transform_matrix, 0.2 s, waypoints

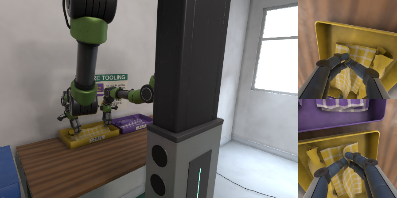R 630 -113 904, -16 10 -98, -99 3 17, 0, tips 0 -5 145, 12 3 147, -12 3 148. L 624 92 904, -16 -18 -97, 98 6 -17, 0, tips 0 3 146, 12 -4 147, -12 -3 147. Base. Camera -429 453 1344, 73 -66 -21, -66 -75 4
right matrix: -0.043 -0.985 -0.164 0.630 -0.995 0.027 0.098 -0.113 -0.092 0.168 -0.982 0.904; gripper: 0.000; thumb: 0.000 -0.005 0.145; index: 0.012 0.003 0.147; middle: -0.012 0.003 0.148
left matrix: -0.089 0.984 -0.157 0.624 0.982 0.060 -0.180 0.092 -0.168 -0.170 -0.971 0.904; gripper: 0.000; thumb: 0.000 0.003 0.146; index: 0.012 -0.004 0.147; middle: -0.012 -0.003 0.147
base: 0.000 0.000 0.000

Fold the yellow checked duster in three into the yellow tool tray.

right matrix: -0.045 -0.982 -0.184 0.641 -0.995 0.027 0.098 -0.113 -0.091 0.187 -0.978 0.897; thumb: 0.000 0.021 0.130; index: 0.012 -0.016 0.136; middle: -0.012 -0.019 0.134
left matrix: -0.093 0.980 -0.177 0.635 0.982 0.060 -0.181 0.093 -0.167 -0.191 -0.967 0.897; thumb: 0.000 -0.023 0.129; index: 0.012 0.017 0.136; middle: -0.012 0.017 0.136
